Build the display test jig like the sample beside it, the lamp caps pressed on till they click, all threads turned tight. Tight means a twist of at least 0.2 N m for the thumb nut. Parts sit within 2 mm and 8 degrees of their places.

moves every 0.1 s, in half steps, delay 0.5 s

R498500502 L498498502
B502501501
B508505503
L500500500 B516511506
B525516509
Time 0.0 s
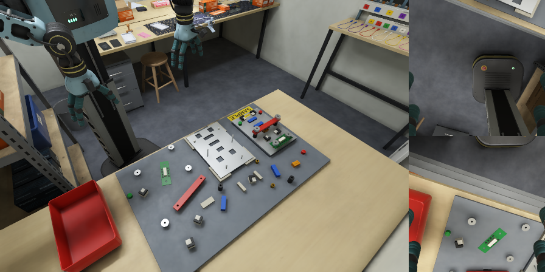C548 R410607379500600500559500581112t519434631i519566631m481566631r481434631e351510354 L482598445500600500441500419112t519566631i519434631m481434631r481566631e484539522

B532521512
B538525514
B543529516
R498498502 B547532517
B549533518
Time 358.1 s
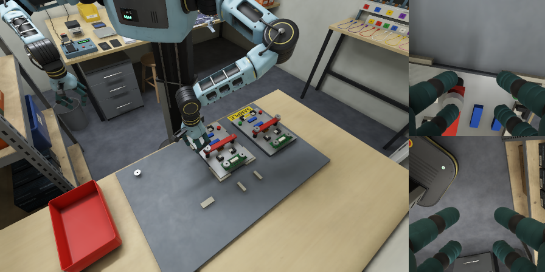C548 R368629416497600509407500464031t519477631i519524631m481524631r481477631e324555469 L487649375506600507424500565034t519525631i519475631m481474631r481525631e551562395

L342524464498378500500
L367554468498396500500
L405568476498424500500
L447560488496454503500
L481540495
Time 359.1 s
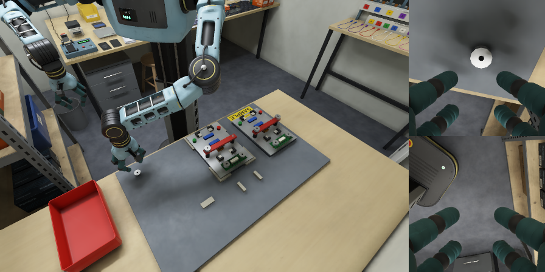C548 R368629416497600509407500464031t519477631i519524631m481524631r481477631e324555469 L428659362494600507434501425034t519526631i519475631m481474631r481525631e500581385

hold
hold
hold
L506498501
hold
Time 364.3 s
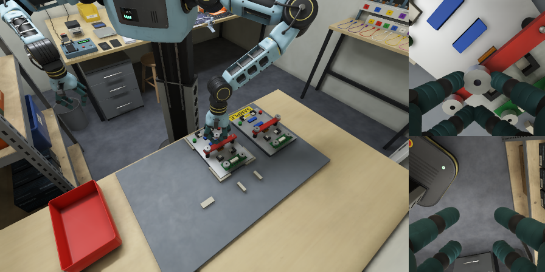C548 R369629416497600509407500464031t519477631i519524631m481524631r481477631e324555469 L510650383498600491599500483018t519518630i519483630m481493629r481503629e568553416

Le503508506
hold
hold
hold
hold
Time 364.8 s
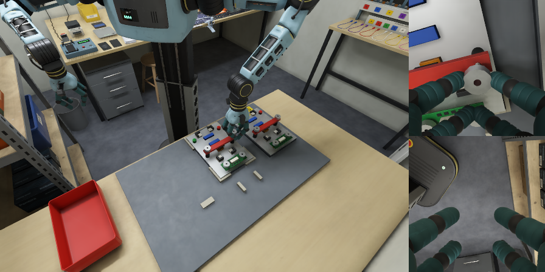C548 R369629416497600509407500464031t519477631i519524631m481524631r481477631e324555469 L530652390503600492595500532018t519518630i519483630m481493629r481503629e571543427

hold
L496500503498500500500
Re500500502 L494500501e501508508
Le502510510
L496502501
L499506504
L500508502e498506502
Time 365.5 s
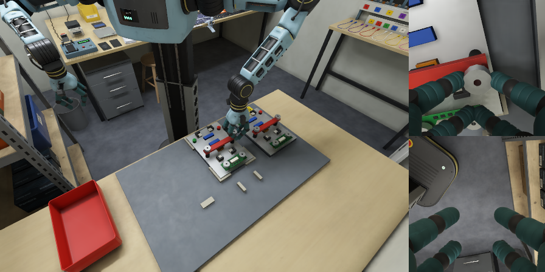C548 R369629416497600509407500464031t519477631i519524631m481524631r481477631e324556469 L530653390503600492594500533018t519518630i519483630m481493629r481503629e572544427

L500510502e500508500
L500510502e500508502
Le500508502
L500504502
hold
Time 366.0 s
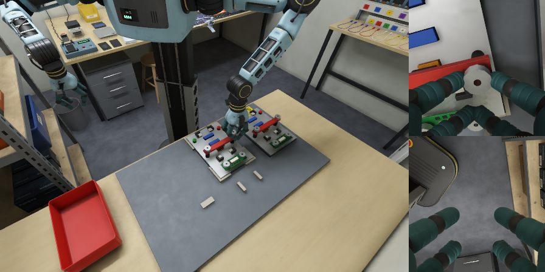C548 R368629416497600509407500464031t519477631i519524631m481524631r481477631e324556469 L529653390503600492594500533018t519518630i519483630m481493629r481503629e572545428

hold
hold
hold
L492500501500546500500t500487496i500521491m500518491r500484491
L486500502500592500500t500489496i500519492m500515492r500486492e500492490
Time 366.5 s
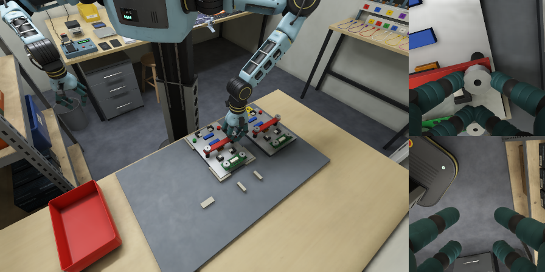C548 R369629416497600509407500464031t519477631i519524631m481524631r481477631e324556469 L530655390503600492594500533018t519518630i519483630m481493629r481503629e572547428

L480500503500626500500t500490497i500517493m500514493r500488493
L481500507500638500500t500491497i500515494m500513494r500489494
L481500511500642502500m500512495r500490495
L482500515500644502500t500492498i500514495m500511495
L487500518500644500500i500513495r500490495
L489500520500644500500m500510495r500491495
L493500521500644500500
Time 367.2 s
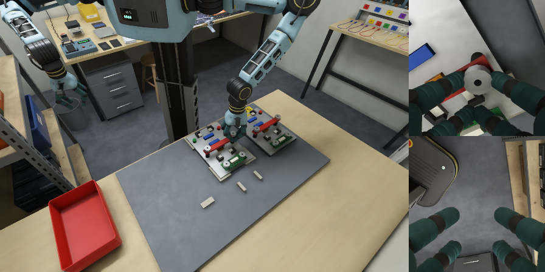C548 R368629416497600509407500464031t519477631i519524631m481524631r481477631e324556469 L528655390499600491600500493018t519518630i519483630m481492629r481503629e571546427

L498500523500644502500
L503500522500644502500t499492498
L507500521500644502500i501512496m500509496r500491496
L511500519500644500500
L513500516500644500500t500493498
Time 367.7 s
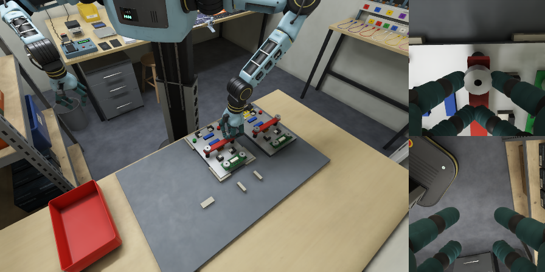C548 R368629416497600509407500464031t519477631i519524631m481524631r481477631e324556469 L524655393492600496545500411019t519518631i519483630m481492630r481504629e571545426

L516500514500644500500
L518500511500644500500
L519500507500644500500e498502502
L521500503500644500500e500502500
L520500497500644500500e498504500
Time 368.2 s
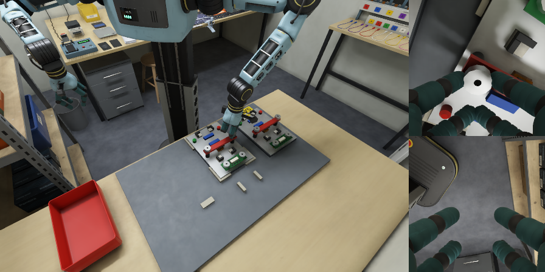C548 R368629416497600509407500464031t519477631i519524631m481524631r481477631e324556469 L525655397493600505445500416019t518518631i519483631m481493630r481504629e571545425

L519500493500642500500e500502500
L517500489502642500500
L514500486502644500500
L510500484500644500500
L507500481500644500500
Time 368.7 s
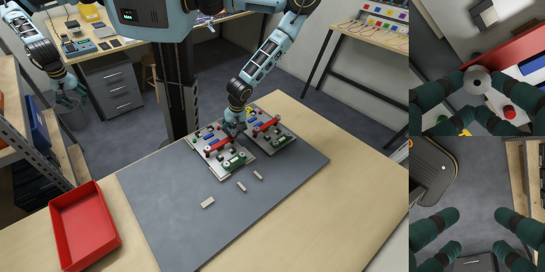C548 R369629416497600509407500464031t519477631i519524631m481524631r481477631e324556469 L528655399501600508400500505019t519518631i519483631m481492630r481504629e571545425

L501500482500644500500
L497500480500644500500
L493500483500642500500
L489500483500636500500t500495498i500509497m500507497r500493497
L492496489500598500500t500498499i500503499m500502499r500498499
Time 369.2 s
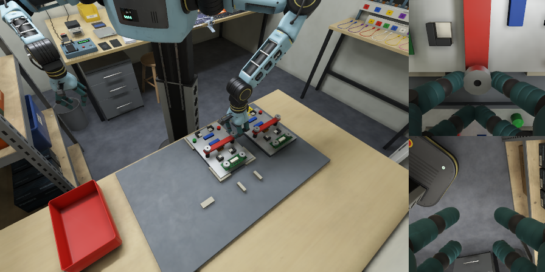C548 R369629416497600509407500464031t519477631i519524631m481524631r481477631e324556469 L532655396508600504454500589019t519518631i519483631m481492630r481504629e571545425

L495492497500546500500t500501500i500499500m500499500r500501500
L503492508500472500500t500503500i500496500m500497500r500503500
L508494515500410500500t500505500i500495500m500495500r500505500
Re500498500 L509496519500372500500t500506500i500493500m500489501r500515501e501504506
L505498521500356498500t500503500i500496500m500489501r500515501e501506506
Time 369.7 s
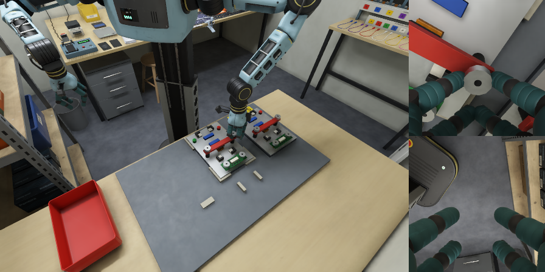C548 R369629416497600509407500464031t519477631i519524631m481524631r481477631e324556469 L532655392507600495552500585019t519519631i519483631m481492630r481504630e571544424

L501500522500352498500t500499500i500499500m500491501
L498500525500350500500
L492500524500350500500m500497500r500503500
L489498520500350500500
L484500517500352500500
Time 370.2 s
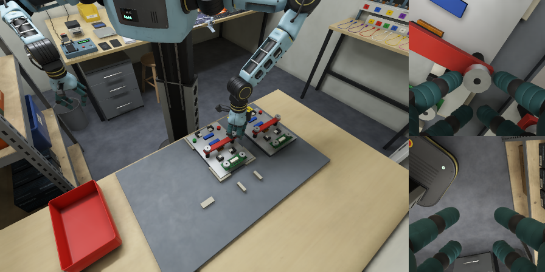C548 R368629416497600509407500464031t519477631i519524631m481524631r481477631e324556469 L532654393508600497535500594029t519524631i519478631m481487630r481510630e571544425

L482500513500352500500
L479500509500352500500
L479498505500350500500
L478498501500350500500
Re500498500 L479500495500350500500e501504506
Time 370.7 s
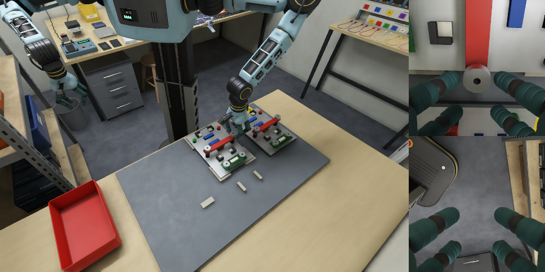C548 R369629416497600509407500464031t519477631i519524631m481524631r481477631e324556469 L531654397506600506434500575030t519523631i519477631m481478631r481522631e571545425

L480500491500350500500e501506506
L484500486500350500500e501504506
L488498486500352500500e501502504
L491498483500352500500e501502504
L497498480500350500500
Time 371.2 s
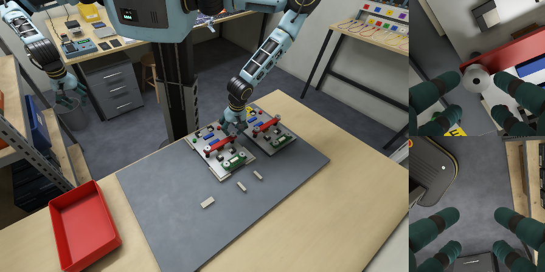C548 R369629416497600509407500464031t519477631i519524631m481524631r481477631e324556469 L527654399498600508403499476030t519523631i519477631m481478631r481522631e571544426

L501500480500358500500t500496500i500504500m500505500r500496500
L502500488500398500500
L501502496500452500500t500496500i500504500r500496500
L499502506500528500500t500496500i500504500m500504500r500496500
L499502516500588500500t500498499i500504499m500503499r500497499
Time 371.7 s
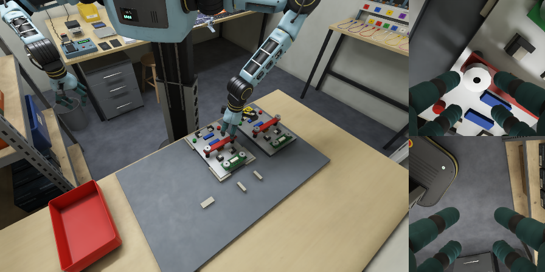C548 R369629416497600509407500464031t519477631i519524631m481524631r481477631e324556469 L524654396491600502475500403030t519523631i519477631m481478631r481522631e571545427

L499500522500628500500t500495498i500508497m500507497r500493497
L502500524500644500500t500492497i500513496m500511496r500489496
L505498521500648500500
L511498520500648500500t500492498i500512496m500507498r500493498
L515498518500650500500
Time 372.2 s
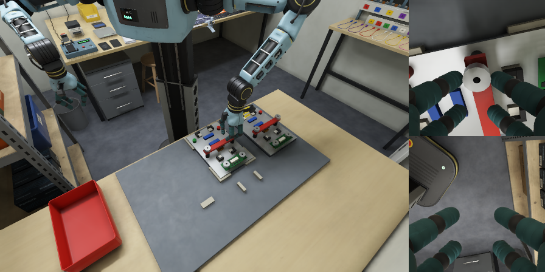C548 R369629416497600509407500464031t519477631i519524631m481524631r481477631e324556469 L524655393492600497533500406023t519519631i519480631m481482631r481518631e571545427

L518500513500650500500
L520500509500650500500
Re500498500 L521498505500650500500e500504502
L520498501500650500500
L522500497500650500500
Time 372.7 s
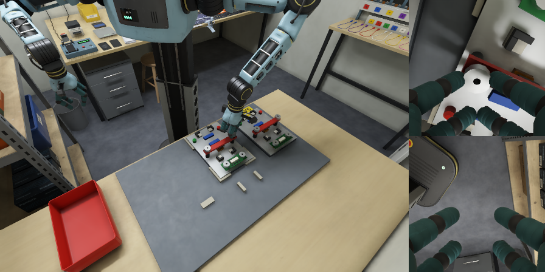C548 R369629416497600509407500464031t519477631i519524631m481524631r481477631e324556469 L525655397493600505440500420019t519518630i519482631m481493627r481508627e571545426

L519500491502650500500
L516498487502650500500
L512498484500650500500
L509500482500648500500
L503500481500648500500
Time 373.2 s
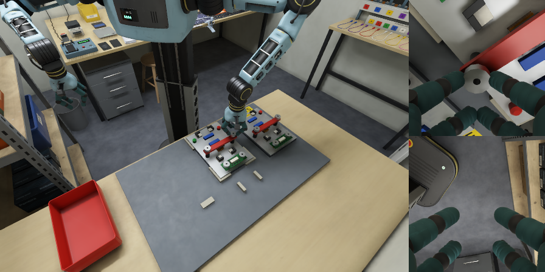C548 R369629416497600509407500464031t519477631i519524631m481524631r481477631e324556469 L529655399501600508401500516019t519517630i519482631m481493627r481507627e571545426

L499498480500650500500
L495498481500650500500
L491498481500642500500t500494498i500509497
L492498489500602500500t500498499i500503499m500501500r500499500
L495496495t500501500i500499500m500499500r500501500
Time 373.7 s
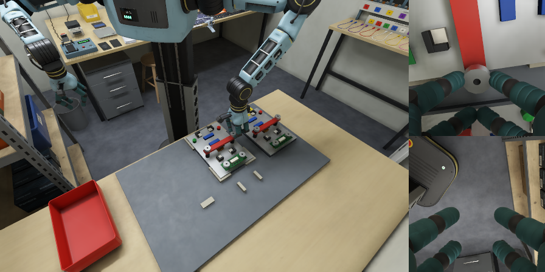C548 R369629416497600509407500464031t519477631i519524631m481524631r481477631e324556469 L532655396508600502469500595019t519518631i519482631m481493627r481507627e571544425

Lt500503500i500497500m500497500r500503500
Lt500504500i500496500m500495500r500505500
hold
Lt500501500i500499500m500493501r500506501
Li500499500m500492502r500508502
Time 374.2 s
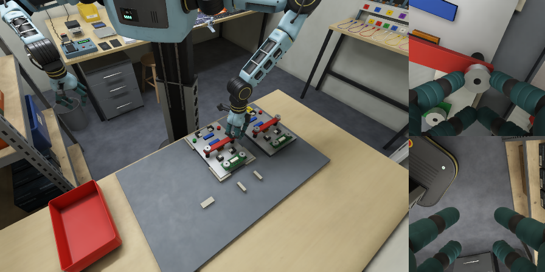C548 R369629416497600509407500464031t519477631i519524631m481524631r481477631e324556469 L532655392506600495564500577020t519518631i519482631m481493627r481507627e571544424

Lm500491503r500508503
Lr500507502
Lt500501500m500495502r500505502
L496500503m500497501
Lr500502501
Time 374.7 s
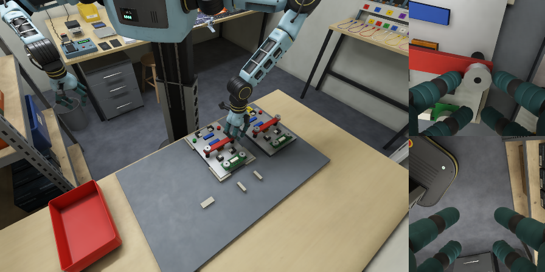C548 R369629416497600509407500464031t519477631i519524631m481524631r481477631e324556469 L531654391506600494570500571028t519522631i519478631m481488628r481512628e571544424

hold
Lm500499500r500501500
hold
hold
L503498508498452500500
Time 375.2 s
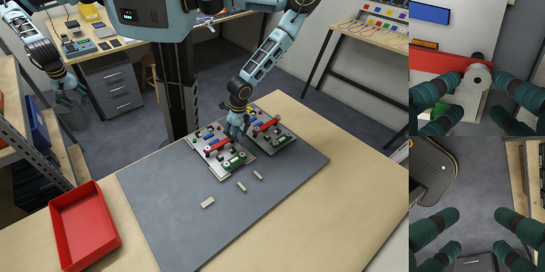C548 R369629416497600509407500464031t519477631i519524631m481524631r481477631e324556469 L531654391506600494570500571028t519522631i519478631m481479631r481521631e571544424

L508498513498404500500
L509498519500368500500
L506500523500356500500
L502500524500352500500
L498500525500352500500
L493498521500352500500
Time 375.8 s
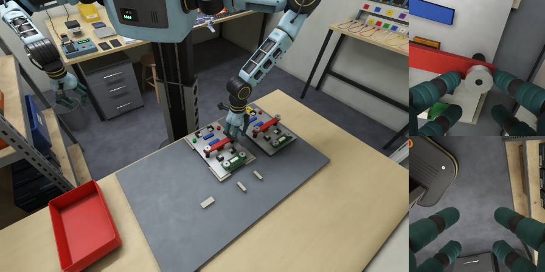C548 R369629416497600509407500464031t519477631i519524631m481524631r481477631e324556469 L531655392506600494560501580029t519523631i519478631m481478631r481522631e571544424

L489498520500350500500
L484500517500350500500
L480500513500350500500
L479500509500350500500
L479498505500352500500
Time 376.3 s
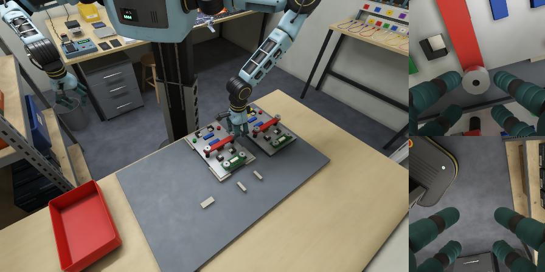C548 R369629416497600509407500464031t519477631i519524631m481524631r481477631e324556469 L532655396507600503461500592029t519523631i519478631m481478631r481522631e571544424

Re500500500 L478498499500352500500e501504506
L479498495500352500500e501506506
L480500491500350500500
L484500488500350500500
L487500484500350500500
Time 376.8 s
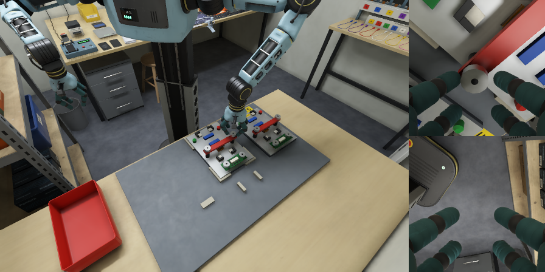C548 R369629416497600509407500464031t519477631i519524631m481524631r481477631e324556469 L528655399500600508400500508029t519523631i519477631m481478631r481522631e571544424

L491498481500350500500
L497498480500350500500
L501500482498358500500t500496500i500504500m500505500r500495500
L502500488498400500500
L501502496498454500500i500504500
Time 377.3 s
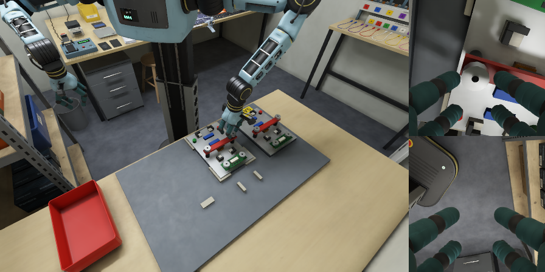C548 R369629416497600509407500464031t519477631i519524631m481524631r481477631e324556469 L524655397493600504446500416029t519523631i519477631m481478631r481522631e571545425

L499502506500528500500t500496500i500504500m500504500r500496500
L499502516500588500500t500499500i500502500m500502500r500498500
L499500520500626500500t500496499i500507498m500506498r500494498
L502500524500642500500t500494498i500511496m500510496r500491496
L508498523500648500500t500493498i500512496m500510496r500490496
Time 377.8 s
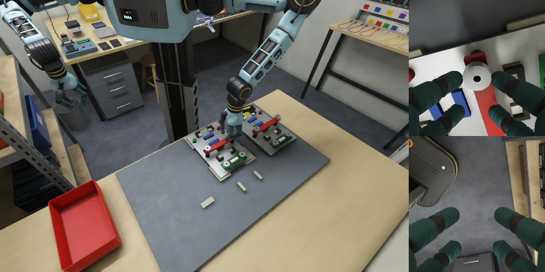C548 R369629416497600509407500464031t519477631i519524631m481524631r481477631e324556469 L523655393492600496536499407024t519520631i519480631m481481631r481519631e571544425

L511498520502650500500t499493498i500512496m500508497r500492497
Re500498500 L515498516502650500500t499492497i500514495m500506498r500494498e500504502
L516498514500650500500
L520498509500650500500
L521498505500650500500
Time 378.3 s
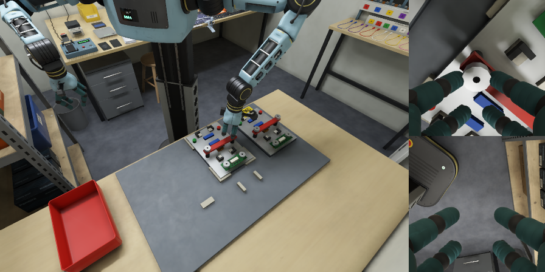C548 R369629416497600509407500464031t519477631i519524631m481524631r481477631e324556469 L524655396492600502468499405020t519518631i519482631m481489629r481512629e571544425

L520498499500650500500
L519498495500650500500
L517498489500650500500
L514498486500650500500
L509498482500650500500
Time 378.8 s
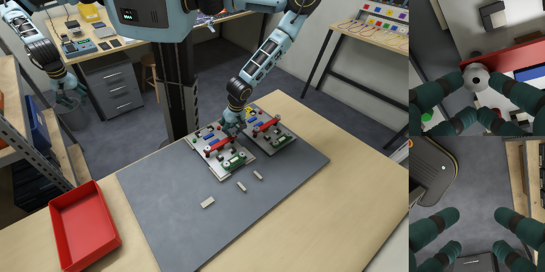C548 R369629416497600508407500464031t519477631i519524631m481524631r481477631e324556469 L527655399499600508401500484019t518517630i519482631m481494627r481507627e571545425

L505498481500650500500
L501498478500650500500
L495498479500650500500
L491498479500650500500
L487498482500642500500t501494498i499510496m500502499r500498499
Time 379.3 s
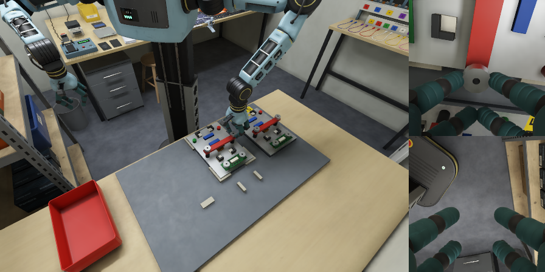C548 R369629416497600509407500464031t519477631i519524631m481524631r481477631e324556469 L532655397507600505439500580019t518517630i519482631m481494627r481507627e571544424

L488498490500602500500t500498500i500503499m500501500r500499500
L491496497500548500500t500501500i500499500m500499500r500501500
L497496507498474502500t500503500i500496500m500497500r500503500
Re500498500 L504496514498412502500t500503499i500496500m500496500r500504500e503504508
L507498519498372500500
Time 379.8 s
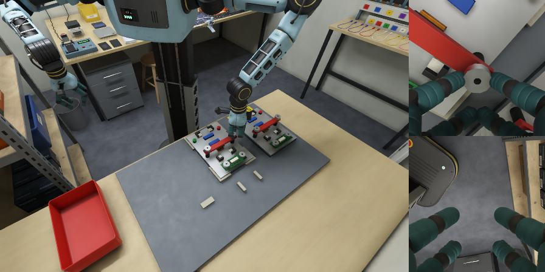C548 R369629416497600509407500464031t519477631i519524631m481524631r481477631e324556469 L532655393508600496542500591019t518518630i519483631m481494627r481507627e571544423

L505498521500356500500t500501500
L502500524500352500500
L498500523500352500500t500499501m500492502r500507502
L491500522500352500500t500500501m500490503r500509503
L487498520500352500500m500490503r500509503
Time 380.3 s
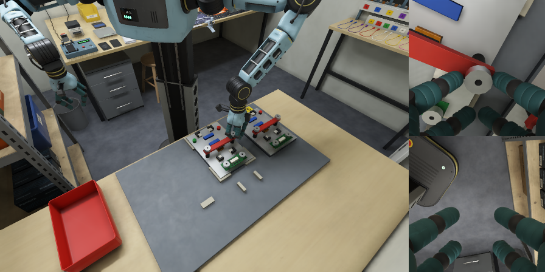C548 R368629416497600509407500464031t519477631i519524631m481524631r481477631e324555469 L532655392507600496544501590026t518522630i519479631m481491628r481510627e571544424

L485498519500350500500r500507502
L482498515500350500500m500496501
L479500509500350500500
L478500503500352500500
L478500499500350500500
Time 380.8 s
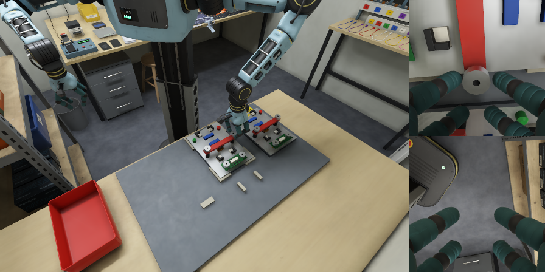C548 R368629416497600509407500464031t519477631i519524631m481524631r481477631e324555469 L531655397507600505442500582028t518522631i519478631m481483630r481517629e571544424

L479498495500350500500
Re500500500 L480498491500350500500e501504508
L484498488500352500500
L487500484500352500500
L493500483500350500500
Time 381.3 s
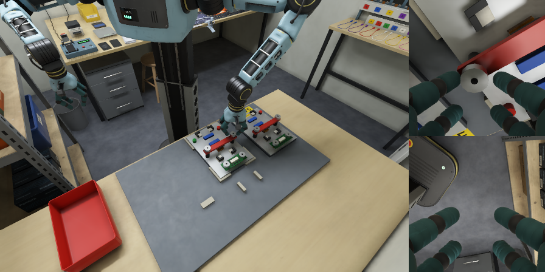C548 R369629416497600509407500464031t519477631i519524631m481524631r481477631e324555469 L527655399499600508401500487029t518522631i519478631m481478631r481522631e571544424

L497500480500350500500
L501498482500358500500t500494500i500504500m500505500r500496500
L500500488498398500500
Li500504500r500496500
L500502500t500499499i500504500m500504500r500496500
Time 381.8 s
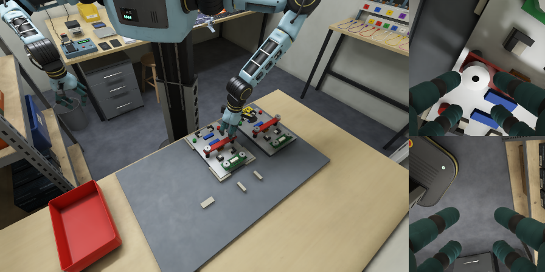C548 R369629416497600509407500464031t519477631i519524631m481524631r481477631e324555469 L523655396492600503465500406029t518522631i519478631m481478631r481522631e571545425

Lt500496498i500504499m500503499r500497499
Lt500492497i500508497m500508497r500493497
Lt500489497i500512496m500511496r500489496
hold
hold
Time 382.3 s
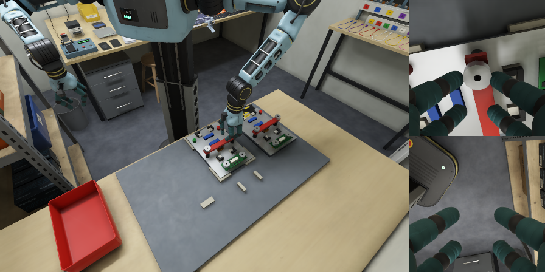C548 R369629416497600509407500464031t519477631i519524631m481524631r481477631e324555469 L523655393492600496539499408022t518519632i519480631m481482631r481518631e571545425

L500500510500548500500i500512496
L499500518502596500500m500501499r500499499
L499500522502632500500
L504500524500644500500
L510500523500648500500
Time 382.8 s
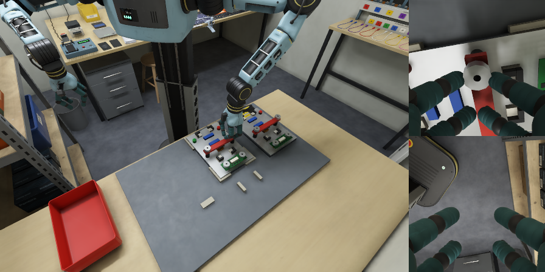C548 R368629416497600509407500464031t519477631i519524631m481524631r481477631e324555469 L523655392492600496540499408019t518517631i519482631m481493628r481508627e571545425

L513500520500648500500
L517500516500650500500
L518500511500650500500
L521500507500650500500
Re500498500 L523500502500650500500e500504502
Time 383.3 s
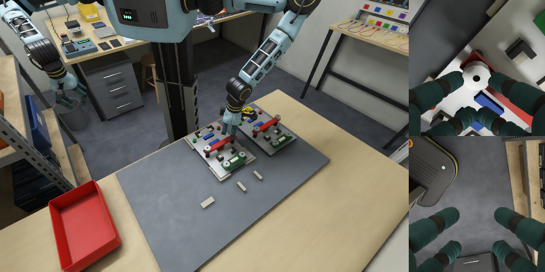C548 R368629416497600509407500464031t519477631i519524631m481524631r481477631e324555469 L523655396492600502468500405019t518517631i519481631m481493627r481507627e571545425

L522500497500650500500e501504504
L519500491500650500500
L518500487500650500500
L516500483500650500500t501493498i500514495r500499500
L511500480500650500500
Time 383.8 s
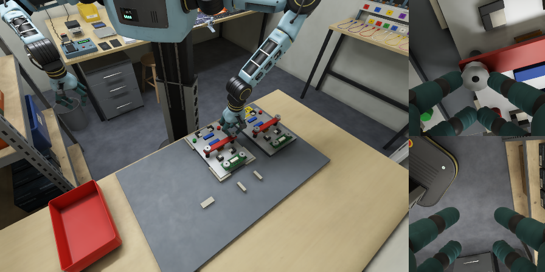C548 R368629416497600509407500464031t519477631i519524631m481524631r481477631e324555469 L527655399499600508401500484019t518516631i519480631m481493627r481507627e571544424

L505500479500650500500
L501500478500650500500
L494500477500650500500
L490498477500650500500
L487498480500642500500t500494498i500510497
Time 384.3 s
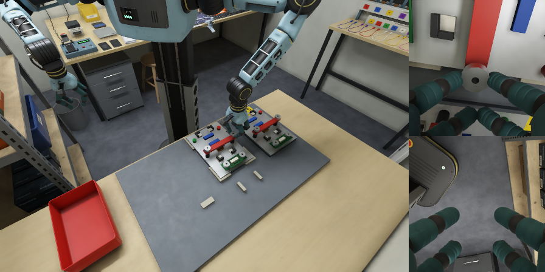C548 R369629416497600508407500464031t519477631i519524631m481524631r481477631e324555469 L532655398507600505440500580019t518516631i519481631m481493627r481508627e571545424

L486498488498602500500t500498499i500503499r500499500
L489496496498548500500t500501500i500498500m500499500r500501500
L497496505498474500500t500502500i500496500m500497500r500503500
L504498512498412500500t500504499i500494500m500495500r500506500
L507498517498372500500t500503499i500496500
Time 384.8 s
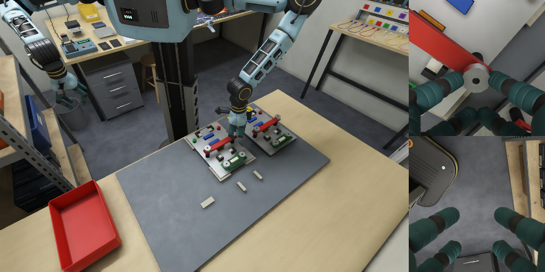C548 R369629416497600509407500464031t519477631i519524631m481524631r481477631e324555469 L533655393508600497542500591019t519517631i519481631m481493627r481508627e571544424

L505500521500356500500i500500501
L499498522500352500500t500501500i500502500m500496501r500503501
Re500498500 L496500523500352500500i500501500m500493502r500505502e501506506
L492500524500352500500m500492503r500507503
L489500520498350500500m500492503r500507503
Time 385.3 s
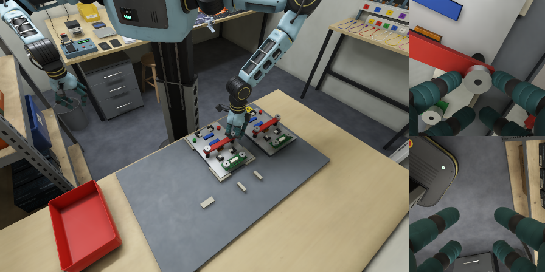C548 R369629416497600509407500464031t519477631i519524631m481524631r481477631e324555469 L532655393508600496544500590027t519521631i519478631m481490627r481511627e571544424

L485498519500350500500
L482498515500350500500r500504501
L479498509500352500500
L479500505500352500500m500499500
L478500499500350500500
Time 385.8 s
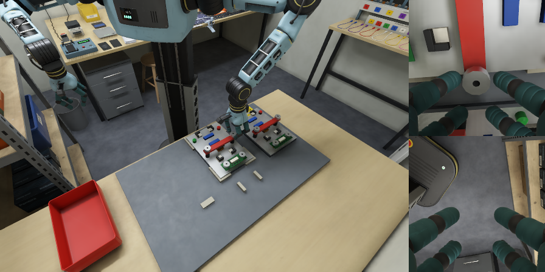C548 R368629416497600509407500464031t519477631i519524631m481524631r481477631e324555469 L531655397507600505442500582028t519522631i519478631m481482629r481518629e571545424

L479500495500350500500
L482500491500350500500
L484500488500350500500
L487498484500352500500
L491498483500352500500
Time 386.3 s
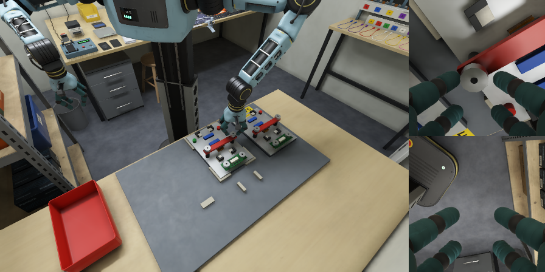C548 R368629416497600509407500464031t519477631i519524631m481524631r481477631e324555469 L527655399499600508401500487029t519522631i519477631m481479631r481522631e571544424

Re500500500 L497498480498350500500e501504508
L501500482498358500500t500496500i500504500m500504500r500495500
L502500486498398500500
L501502496500452500500t500496500i500504500
L499502506500528500500i500504500m500504500r500496500
